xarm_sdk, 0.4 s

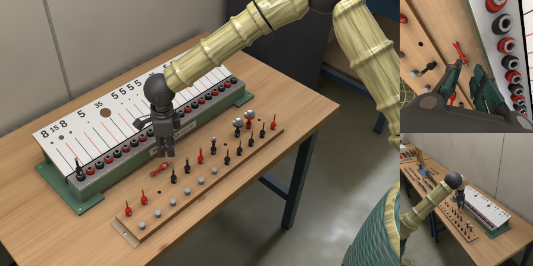R 781 -119 83, 0 -3 -100, 57 -82 2, 27. Base. Camera 219 600 1043, 37 -61 -70, -85 -53 0
arm.set_servo_cartesian([780.9, -119.1, 83.3, 178.6, 1.0, 34.7])
arm.set_gripper_position(201)
base.move(0.0, 0.0, 0.0)

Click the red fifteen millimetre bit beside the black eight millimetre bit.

arm.set_servo_cartesian([781.8, -113.3, 87.6, 178.6, 0.6, 17.0])
